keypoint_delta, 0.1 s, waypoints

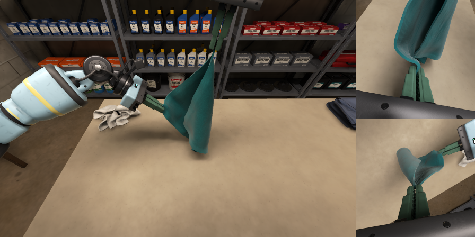R 88 109 349, -14 99 1, -95 -14 29, 3. L -62 319 363, 76 65 -1, -2 0 -100, 3. Base. Head 0 46. Camera 1338, 0 72 70, 100 0 0

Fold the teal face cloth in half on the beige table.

R511507496500501500491499499 L506486498490510495490510504 B500500500
